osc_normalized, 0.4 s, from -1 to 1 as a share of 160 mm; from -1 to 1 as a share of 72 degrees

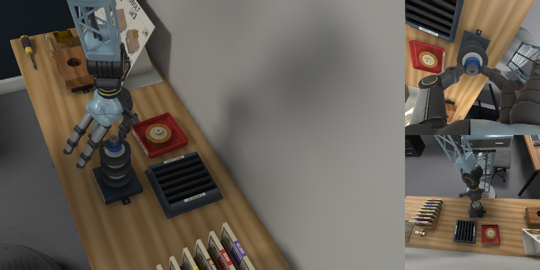R 527 -10 1017, 1 1 -100, -96 -29 -1, 34, tips 0 -30 176, 30 125 157, 0 28 178, -30 124 157. Camera 297 -812 1944, 37 57 -74, 89 -45 9

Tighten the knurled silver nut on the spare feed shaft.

[0.006, -0.001, 0.000, -0.001, 0.000, -0.016, 0.57, 0.000, 0.012, -0.001, 0.000, 0.000, 0.000, 0.000, 0.000, 0.000, 0.000, 0.000, 0.000]
